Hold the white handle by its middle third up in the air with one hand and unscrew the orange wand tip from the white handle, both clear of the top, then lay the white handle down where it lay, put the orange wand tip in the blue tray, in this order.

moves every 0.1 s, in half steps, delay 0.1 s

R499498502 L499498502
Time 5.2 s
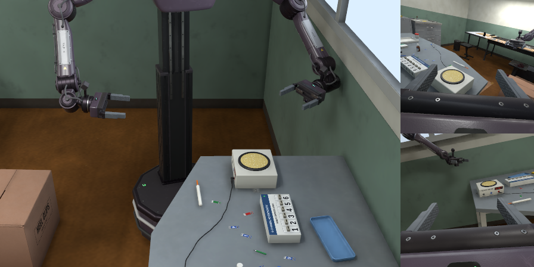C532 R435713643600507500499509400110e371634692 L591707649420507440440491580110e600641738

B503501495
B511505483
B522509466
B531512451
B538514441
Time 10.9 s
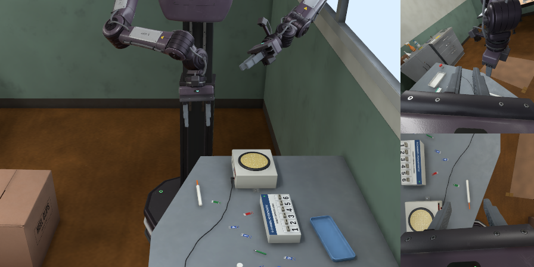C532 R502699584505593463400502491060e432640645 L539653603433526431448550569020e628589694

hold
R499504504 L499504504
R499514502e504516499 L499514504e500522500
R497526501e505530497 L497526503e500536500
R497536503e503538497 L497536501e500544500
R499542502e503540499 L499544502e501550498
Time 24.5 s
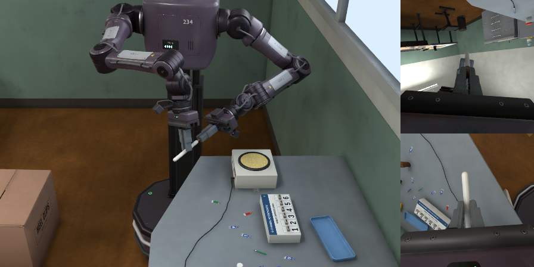C532 R494714571513594468439533572010e422657629 L504710581432524431568487428004e600691687

L499500504574472576500
L501498504574472576500
L500498506574474574500
L500498506574474574500e473528512
L500498506572474575500
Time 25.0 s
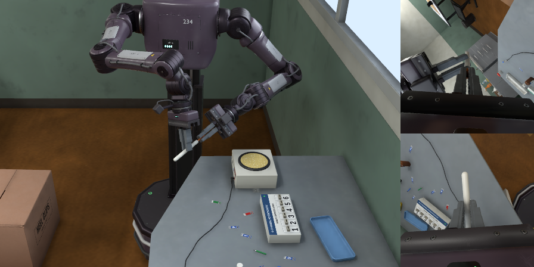C532 R494714571513594469438533572010e422657629 L504710581432525431558576471004e593700693

L500498506574474576500
L498498506574474576500
L498498506567476569500
L498498506543486542500
hold
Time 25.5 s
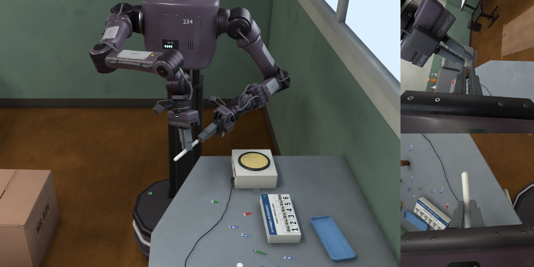C532 R494714571514594469438533572010e422657629 L504710582432524430491591540004e583708697

L501498504501500503500
hold
hold
L498496506499500497510
hold
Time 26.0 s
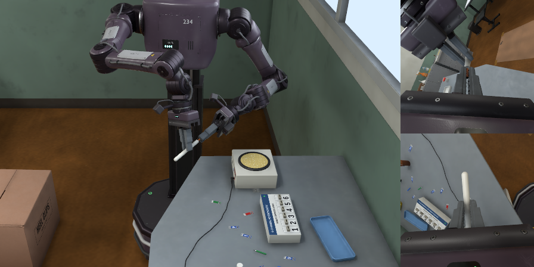C532 R494714571514594469438533572010e422657629 L504710582432524431483587546004e582709698

hold
hold
L499496504
hold
L497496501494502494500
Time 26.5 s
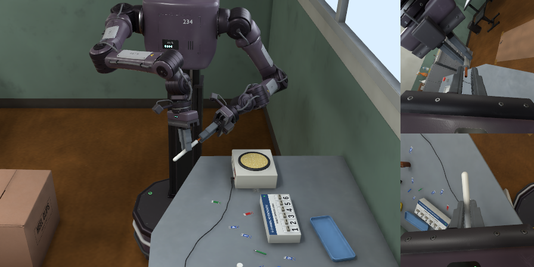C532 R494714571513594469439533572010e422657629 L504710582432524431484587546014e582709698

L497498501467512468500
L496498501440522440500e536474481
L497498501428526427500
L497498501426526426500
L497500501426526426500
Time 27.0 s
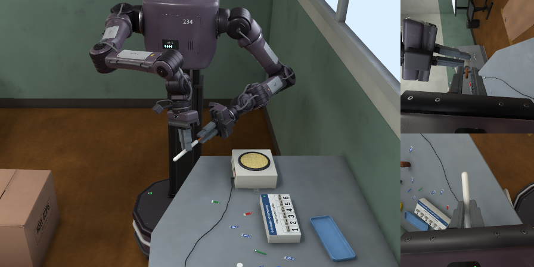C532 R494714571513594469439533572010e422657629 L504710582432524431532595502014e589704695

L496498501426526424500
L497498501426526424500
L499498504426526424500
L499498504426526424500
L497498501426526426500
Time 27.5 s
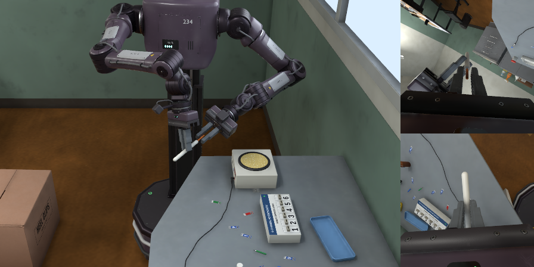C532 R494714571514594469439533572010e422657629 L504710582432525431573530439014e597695690

L497498501424528426500
L499500504426526424500
L499500504426526424500
L499498502426526426500
L499498502426526426500
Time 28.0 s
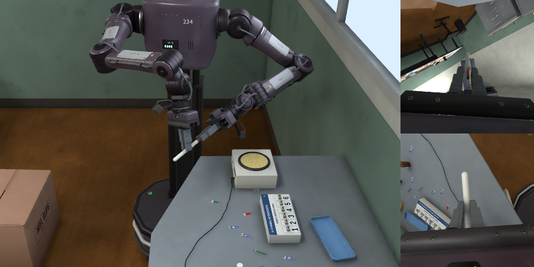C532 R494714571514594469439533572010e422657629 L504710581432524431542435436014e602688686

L499498504424526424500
L499498504424526424500
L497498501426526424500
L497498501426526426500
L499498502426526426500
